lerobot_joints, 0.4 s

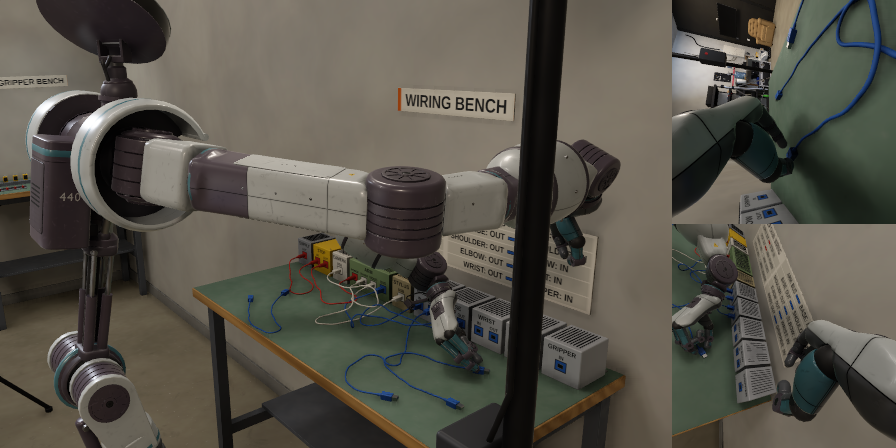R joints 88 67 -76 70 -72 61 122, 762 -584 305, 15 -13 -98, 63 77 0, 14, tips 24 34 133, 26 83 136, 9 55 93. L joints 83 -13 -119 41 -11 41 26, 676 -411 29, 38 -59 -71, 83 56 -2, 8, tips 21 -38 153, 23 -80 154, 8 -54 92. Torso joints 558. Base. Camera -370 -1276 739, 58 77 -27, 80 -60 -2
{"right_j1.pos": 87.7, "right_j2.pos": 67.0, "right_j3.pos": -75.6, "right_j4.pos": 69.7, "right_j5.pos": -72.0, "right_j6.pos": 60.7, "right_j7.pos": 121.5, "right_grip.pos": 12, "right_thumb_x.pos": 23.9, "right_thumb_y.pos": 33.8, "right_thumb_z.pos": 133.3, "right_index_x.pos": 25.7, "right_index_y.pos": 82.8, "right_index_z.pos": 135.6, "right_middle_x.pos": 8.7, "right_middle_y.pos": 54.6, "right_middle_z.pos": 92.6, "left_j1.pos": 83.2, "left_j2.pos": -12.7, "left_j3.pos": -119.2, "left_j4.pos": 41.4, "left_j5.pos": -10.9, "left_j6.pos": 40.8, "left_j7.pos": 26.5, "left_grip.pos": 7, "left_thumb_x.pos": 21.3, "left_thumb_y.pos": -38.2, "left_thumb_z.pos": 152.8, "left_index_x.pos": 23.2, "left_index_y.pos": -80.1, "left_index_z.pos": 153.9, "left_middle_x.pos": 8.4, "left_middle_y.pos": -54.0, "left_middle_z.pos": 91.6, "t1.pos": 558.0, "forward.pos": 0.0, "left.pos": 0.0, "turn_left.pos": 0.0}

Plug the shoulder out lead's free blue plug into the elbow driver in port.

{"right_j1.pos": 87.8, "right_j2.pos": 67.0, "right_j3.pos": -75.6, "right_j4.pos": 69.7, "right_j5.pos": -72.0, "right_j6.pos": 60.8, "right_j7.pos": 121.6, "right_grip.pos": 12, "right_thumb_x.pos": 23.9, "right_thumb_y.pos": 33.1, "right_thumb_z.pos": 133.3, "right_index_x.pos": 25.0, "right_index_y.pos": 82.1, "right_index_z.pos": 135.5, "right_middle_x.pos": 8.7, "right_middle_y.pos": 54.6, "right_middle_z.pos": 92.7, "left_j1.pos": 82.2, "left_j2.pos": -12.9, "left_j3.pos": -119.3, "left_j4.pos": 40.7, "left_j5.pos": -11.2, "left_j6.pos": 40.1, "left_j7.pos": 26.0, "left_grip.pos": 9, "left_thumb_x.pos": 21.2, "left_thumb_y.pos": -35.8, "left_thumb_z.pos": 153.0, "left_index_x.pos": 23.2, "left_index_y.pos": -80.7, "left_index_z.pos": 155.3, "left_middle_x.pos": 8.4, "left_middle_y.pos": -54.0, "left_middle_z.pos": 91.9, "t1.pos": 558.0, "forward.pos": 0.1, "left.pos": 0.0, "turn_left.pos": 0.0}
